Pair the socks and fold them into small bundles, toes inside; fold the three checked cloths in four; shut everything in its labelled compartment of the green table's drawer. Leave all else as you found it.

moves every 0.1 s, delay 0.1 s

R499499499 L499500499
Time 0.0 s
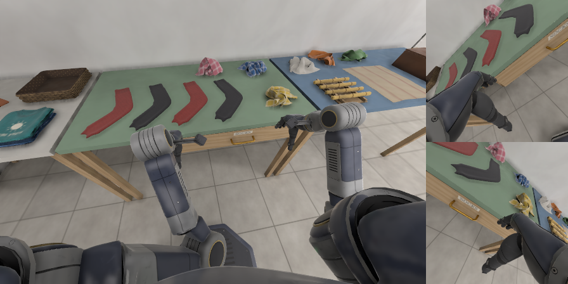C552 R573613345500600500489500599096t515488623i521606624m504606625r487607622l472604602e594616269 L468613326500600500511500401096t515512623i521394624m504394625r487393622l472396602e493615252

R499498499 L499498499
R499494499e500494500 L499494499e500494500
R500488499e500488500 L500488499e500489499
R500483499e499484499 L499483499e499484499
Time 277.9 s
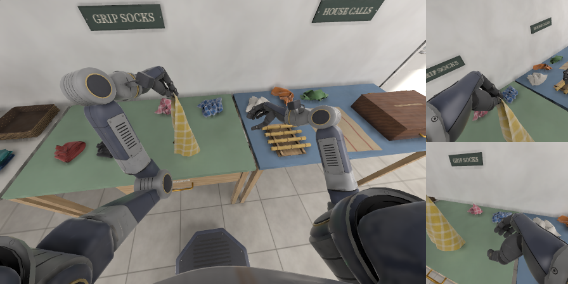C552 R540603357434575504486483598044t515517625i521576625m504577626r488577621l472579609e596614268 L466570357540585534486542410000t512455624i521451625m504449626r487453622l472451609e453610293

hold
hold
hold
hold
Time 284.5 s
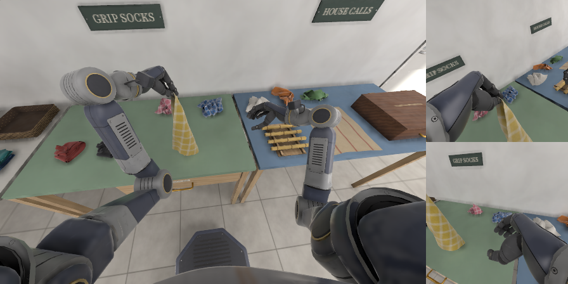C552 R540603357434575504486483598044t515517625i521576625m504577626r488577621l472579609e576624275 L467570357540585534486542410000t512455624i521451625m504449626r487453622l472451609e453609293

Re478503509
Re479502509
Re479501509
Re479500509
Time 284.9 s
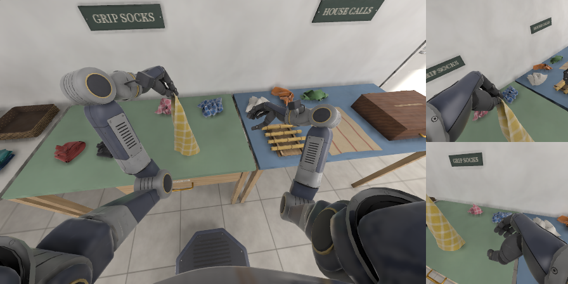C552 R540603357434575504486483598044t515517625i521576625m504577626r488577621l472579609e567626278 L467570357540585534486542410000t512455624i521451625m504449626r487453622l472451609e453609293

Re479500510
R500499499e479499510
Re479497510
Re479496509
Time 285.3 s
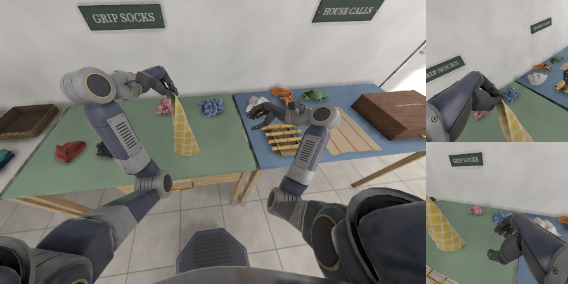C552 R540603357434575504486483598044t515517625i521576625m504577626r488577621l472579609e557626282 L467570357540585534486542410000t512455624i521451625m504449626r487453622l472451609e453609293

Re479496510
Re478495510
R500501498500502500500 L502499499500499499500
R503504497500504501500 L504498501500496498500
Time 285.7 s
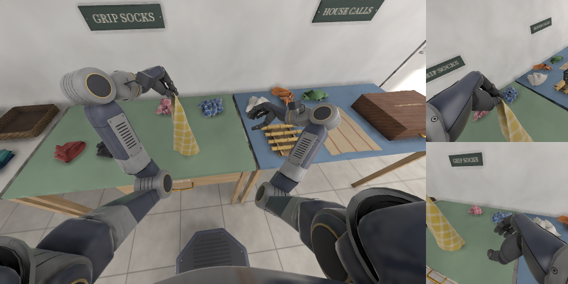C552 R540603357434575504486483598044t515517625i521576625m504577626r488577621l472579609e548624286 L467570357540585534486542410000t512455624i521451625m504449626r487453622l472451609e453609293

R506508495500507503500 L508497502500494498500
R507510494500510504500 L511497503500492497500
R506512493500512504500 L512497504500490496500
R505513493500513505500 L513497504499489496500
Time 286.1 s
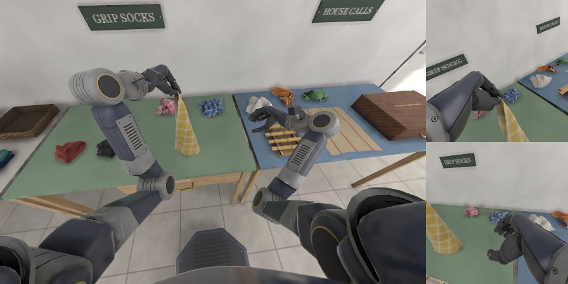C552 R542606356432573510497483598044t515517625i521576625m504577626r488577621l472579609e546628280 L470569359540584537496542409000t512455624i521451625m504449626r487453622l472451609e456610292

R504513492499513505500 L513497504499489495500
R503512492499512505500 L513496504500489495500
R503512492500512505500 L512497504500489496500
R502512492500513505500 L512497504500489496500
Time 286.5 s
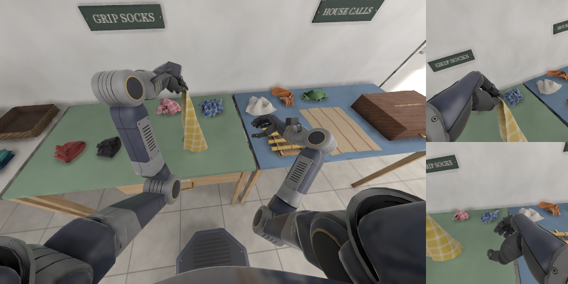C552 R544612353430568523517484597044t515517625i521576625m504577626r488577621l472579609e545632266 L476568361539582543514541410000t512455624i521451625m504449626r487453622l472451609e461610291

R501512492500513504500 L513497504500489495500
R501511491500513504500 L513497503500489495500
R501511491500513505500 L512498503500489496500
R500511491500512505500 L512498502499489496500
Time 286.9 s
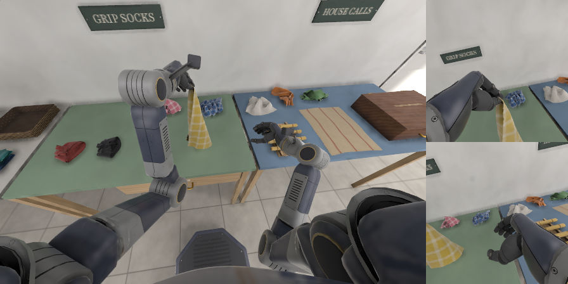C552 R545617351432563537537486592044t515517625i521576625m504577626r488577621l472579609e547634248 L481567364537579549531539413000t512455624i521451625m504449626r487453622l472451609e466610289

R500511491499512505500 L513498502499489495500
R499510491499513505500 L513499502500489495500
R499510491500513504500 L512499502500489496500
R498509491501513503500 L512499501501489497500
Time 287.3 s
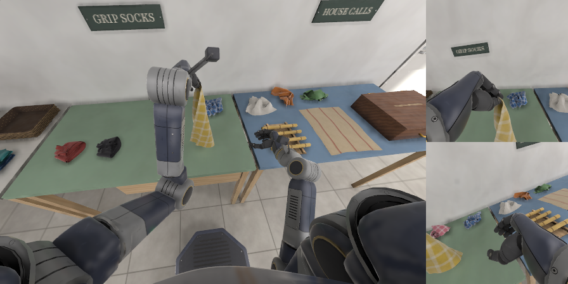C552 R545622348435559549555491583044t515517625i521576625m504577626r488577621l472579609e551632232 L487567366533577554548535419000t512455624i521451625m504449626r487453622l472451609e471608288

R497509490502513503500 L513500501502488497500
R496509490502513503500 L513500501502488497500
R494508490502513503500 L512499501503488497500
R492508490502513503500 L512500501503488496500
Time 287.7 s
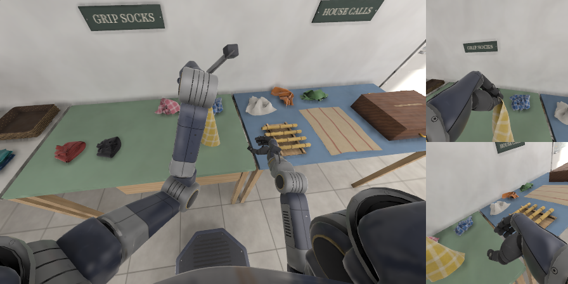C552 R545626345444555562571492570044t515517625i521576625m504577626r488577621l472579609e554628220 L493566367527575561563534430000t512455624i521451625m504449626r487453622l472451609e475607287

R491509489502513503500 L512500500502488496500
R490509489502513502500 L512500500502488497500
R488508489502513502500 L513499501502488497500
R486507490502513503500e473491489 L513500501502488497500
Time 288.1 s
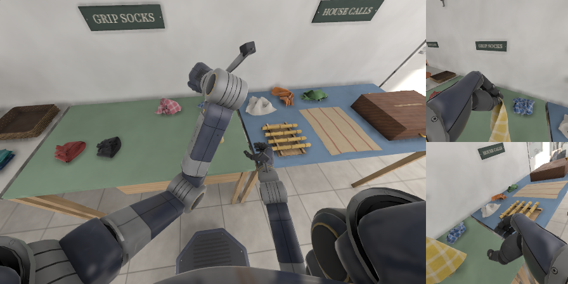C552 R542630341456551574583493555044t515517625i521576625m504577626r488577621l472579609e546623212 L498567368519571568576533444000t512455624i521451625m504449626r487453622l472451609e480605286

R484507490502513503500e481492492 L512500500502487497500
R484507489503513503500e491495495 L512500500502487497500
R484506489503513503500e500500499 L513499501503488497500
R483506489502513503500e503504504 L513500500502489497500
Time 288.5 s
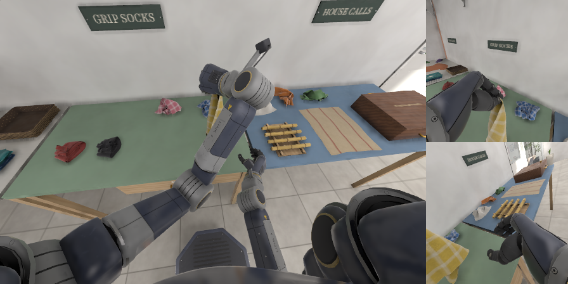C552 R536633337469546583593496537044t515517625i521576625m504577626r488577621l472579609e537620208 L504567369508568572587531461000t512455624i521451625m504449626r487453622l472451609e486600286

R483505489502513502500e505507509 L512500500502488496500
R483505489503512502500e504508512 L512499500502488496500
R484505491502510502500 L510499500502490497500
R488504492501508502500 L508499499502493498500
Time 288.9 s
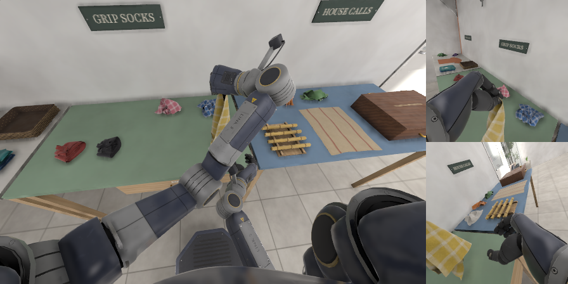C552 R529635333485542589598498518044t515517625i521576625m504577626r488577621l472579609e539622211 L509567370498566575594527478000t512455624i521451625m504449626r487453622l472451609e491593287

R492501495501505501500 L504500499501496499500
L501499498
L499499498
R500500499500500500500
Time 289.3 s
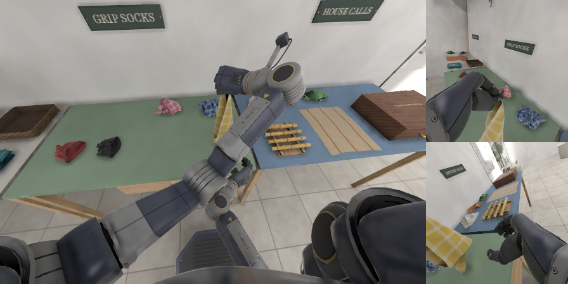C552 R526636331491541591600500510044t515517625i521576625m504577626r488577621l472579609e538624213 L511567370494565576595526486000t512455624i521451625m504449626r487453622l472451609e494589287

hold
hold
hold
hold
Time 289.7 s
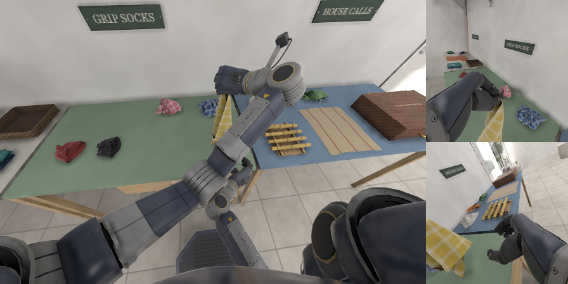C552 R526637331491541591600500509044t515517625i521576625m504577626r488577621l472579609e538624213 L511567370494565576595526485000t512455624i521451625m504449626r487453622l472451609e493589287

hold
R504499500500497500500 L495499498498501501500
R508498501500494500500 L490499497496503503500
R511498501500491500500 L485498497493506505500
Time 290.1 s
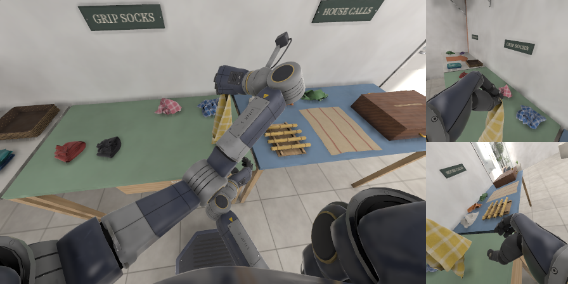C552 R527637331490541591599500511044t515517625i521576625m504577626r488577621l472579609e539623213 L511567370494566575595527484000t512455624i521451625m504449626r487453622l472451609e493589287

R513497502500489500500 L482498497491507506500
R513497503500487500500 L480499497490508507500
R512497504500487500500 L479498497490508507500
R510497504500487500500 L479498497490508507500
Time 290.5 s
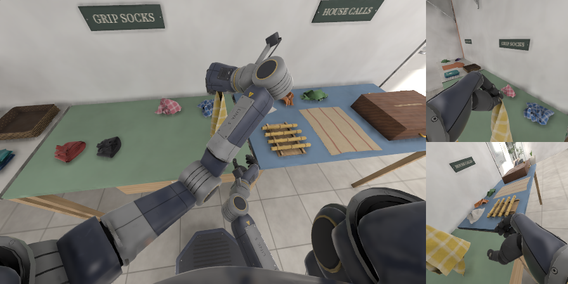C552 R532636332475541588596500527044t515517625i521576625m504577626r488577621l472579609e541620206 L503567369495574567590532471000t512454623i521451625m504448626r487453622l472451609e490593288

R508497504500487500500 L480499497490508507500
R506497505500487500500 L479499497490509507500
R505498505500487500500 L479498497490509507500
R504498506501486500500 L480498497490508507500
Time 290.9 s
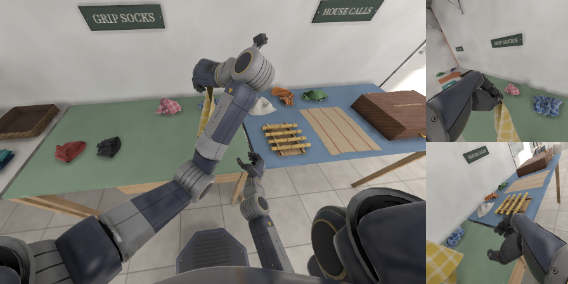C552 R535635335458541581589501546044t515517625i521576625m504577626r488577621l472579609e545618204 L495566368495583556582536454000t512454623i521451625m504448626r487453622l472451609e486594291

R503498506501486500500 L480498497490508507500
R502498506500487500500 L480499497490509507500
R501499507499487500500 L480499497490508507500
R499500507500487500500 L480499497491507509500e494499504
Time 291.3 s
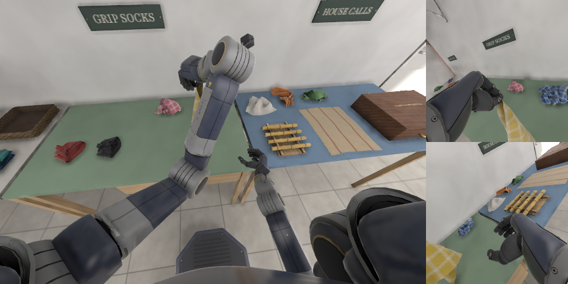C552 R536634337442541570577500564044t515517625i521576625m504577626r488577621l472579609e561620208 L486566367492590543571536439000t512454623i521451625m504448626r487453622l472451609e482594293

R498499507500488500500 L480499497493506511500
R496499508500488500500 L480499496494505512500
R492499508500488500500 L480499496494505513500
R488500509500488500500 L480500496495505513500
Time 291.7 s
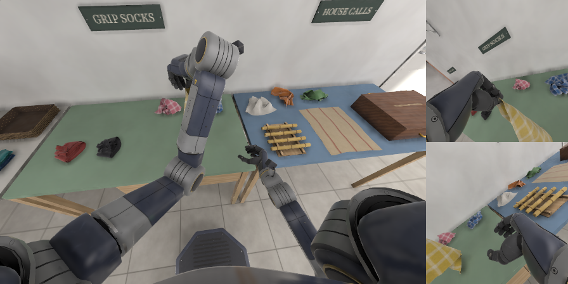C552 R535634341429541557563500578044t515517625i521576625m504577626r488577621l472579609e580619217 L477566365481592533558538428000t512454623i521450625m504448626r487453622l472451609e478595295

R484500509500487500500 L480500496495505513500
R481500509500487500500 L481500496495505513500
R478499510501488500500 L480500496495504514500
R475500510501488500500 L480500496495504514500
